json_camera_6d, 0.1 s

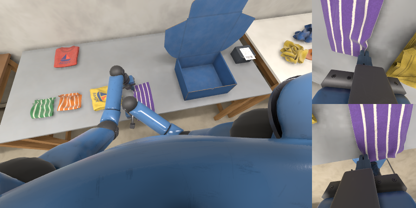R -121 82 810, 2 37 93, 98 -19 5, 2. L -167 -115 898, 20 25 95, -95 29 12, 2. Base. Camera 1594, 0 -40 -92
{"right": {"position": [-0.121, 0.082, 0.810], "rotation": [-0.200, -0.909, 0.365, 0.980, -0.194, 0.053], "gripper": 0.002}, "left": {"position": [-0.167, -0.115, 0.898], "rotation": [0.248, 0.922, -0.296, -0.949, 0.293, 0.119], "gripper": 0.002}, "base": [0.000, 0.000, 0.000]}

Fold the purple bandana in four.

{"right": {"position": [-0.121, 0.083, 0.810], "rotation": [-0.200, -0.909, 0.366, 0.980, -0.194, 0.053], "gripper": 0.004}, "left": {"position": [-0.168, -0.114, 0.897], "rotation": [0.248, 0.922, -0.296, -0.948, 0.293, 0.120], "gripper": 0.004}, "base": [0.000, 0.000, 0.000]}
